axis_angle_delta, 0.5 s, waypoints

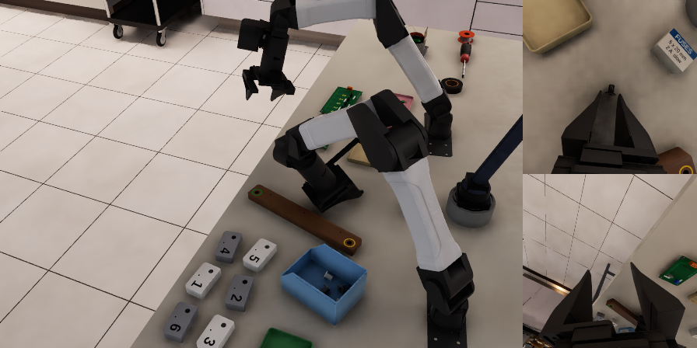R 541 -238 116, 19 15 -97, -87 -42 -24, 66. L 261 -14 19, -41 -29 -86, -58 82 0, 28. Camera 236 941 889, 20 -73 -65, -97 -22 -5

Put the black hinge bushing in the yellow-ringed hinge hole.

right position: 0.0 0.0 0.0; rotation: 0.23 -0.39 -0.89 0.1
left position: 0.1 -0.1 -0.3; rotation: -0.63 -0.75 -0.19 0.5
